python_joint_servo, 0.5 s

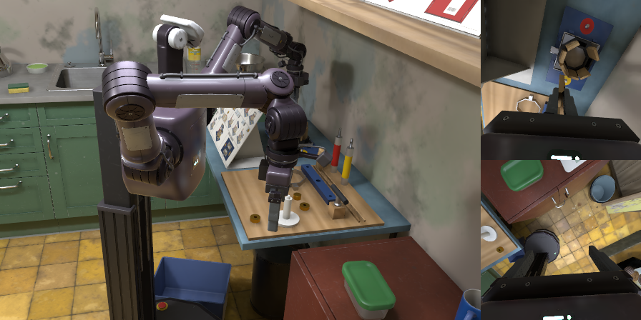R joints -6 143 24 108 -80 54 128, 406 -312 297, 0 0 -100, 0 -100 0, 110. L joints 158 22 118 87 31 62 93, 353 623 218, 6 -7 -100, 78 63 0, 9. Torso joints 680. Base. Camera 473 -1144 842, -16 87 -46, 98 21 5
right.servo_j([-0.098, 2.499, 0.426, 1.885, -1.403, 0.938, 2.232])
right.gripper.move(0.110)
left.servo_j([2.766, 0.392, 2.065, 1.514, 0.542, 1.087, 1.621])
left.gripper.move(0.009)
torso.move(0.680)
base.move(0.000, 0.000, 0.000)

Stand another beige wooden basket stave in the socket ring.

right.servo_j([-0.098, 2.500, 0.426, 1.885, -1.403, 0.938, 2.233])
left.servo_j([2.837, 0.484, 2.151, 1.429, 0.205, 1.098, 2.200])
left.gripper.move(0.000)
